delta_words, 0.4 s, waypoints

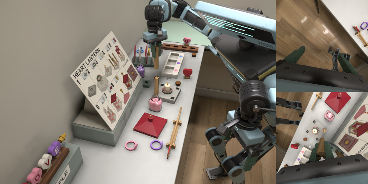R 74 637 1125, 7 99 -12, -90 1 -45, 18. L 282 621 494, 0 100 0, -22 0 97, 110. Base. Camera 889, -2 61 79, 100 3 0

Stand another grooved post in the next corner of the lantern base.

R right 55 down 18 near 52 ccw 26 close 18 L right 0 B500500500
